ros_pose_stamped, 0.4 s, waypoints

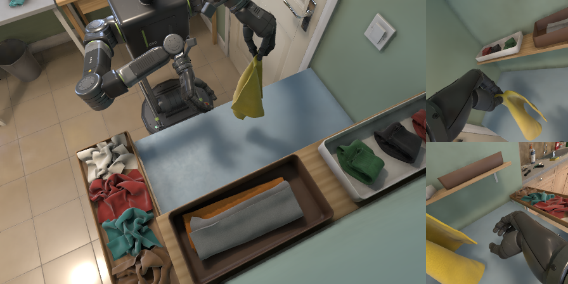R 550 26 258, 60 56 -57, 68 -73 0, 25, tips 15 27 124, 21 68 125, 4 67 125, -12 68 121, -27 70 110. L 584 166 455, 20 3 -98, -79 -58 -18, 0, tips 15 -38 125, 21 -52 126, 4 -50 125, -13 -47 122, -28 -49 109. Base. Camera 998 -168 1043, -36 16 -92, 45 89 -3
right_pose: {position: {x: 0.5497, y: 0.0263, z: 0.2585}, orientation: {x: -0.825, y: -0.325, z: -0.429, w: 0.169}}
right_gripper: {position: 0.0255}
right_thumb: {thumb_x: 0.0151, thumb_y: 0.0270, thumb_z: 0.1240}
right_index: {index_x: 0.0212, index_y: 0.0675, index_z: 0.1252}
right_middle: {middle_x: 0.0040, middle_y: 0.0675, middle_z: 0.1252}
right_ring: {ring_x: -0.0121, ring_y: 0.0676, ring_z: 0.1213}
right_little: {little_x: -0.0275, little_y: 0.0705, little_z: 0.1096}
left_pose: {position: {x: 0.5844, y: 0.1656, z: 0.4548}, orientation: {x: -0.886, y: 0.454, z: -0.081, w: 0.058}}
left_gripper: {position: 0.0000}
left_thumb: {thumb_x: 0.0146, thumb_y: -0.0380, thumb_z: 0.1246}
left_index: {index_x: 0.0212, index_y: -0.0520, index_z: 0.1262}
left_middle: {middle_x: 0.0038, middle_y: -0.0501, middle_z: 0.1255}
left_ring: {ring_x: -0.0126, ring_y: -0.0467, ring_z: 0.1216}
left_little: {little_x: -0.0276, little_y: -0.0489, little_z: 0.1094}
base: {forward: 0.0000, left: 0.0000, turn_left: 0.000}

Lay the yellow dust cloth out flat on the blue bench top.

right_pose: {position: {x: 0.6098, y: 0.0901, z: 0.2492}, orientation: {x: -0.830, y: -0.315, z: -0.430, w: 0.163}}
right_gripper: {position: 0.0258}
right_thumb: {thumb_x: 0.0152, thumb_y: 0.0268, thumb_z: 0.1240}
right_middle: {middle_x: 0.0040, middle_y: 0.0676, middle_z: 0.1252}
right_ring: {ring_x: -0.0121, ring_y: 0.0675, ring_z: 0.1214}
right_little: {little_x: -0.0273, little_y: 0.0710, little_z: 0.1095}
left_pose: {position: {x: 0.5844, y: 0.1658, z: 0.4548}, orientation: {x: -0.886, y: 0.454, z: -0.081, w: 0.058}}
left_thumb: {thumb_x: 0.0190, thumb_y: -0.0692, thumb_z: 0.1099}
left_index: {index_x: 0.0191, index_y: -0.0319, index_z: 0.1172}
left_middle: {middle_x: 0.0047, middle_y: -0.0415, middle_z: 0.1208}
left_little: {little_x: -0.0270, little_y: -0.0492, little_z: 0.1093}
base: {forward: -0.0002, left: 0.0001, turn_left: 0.000}
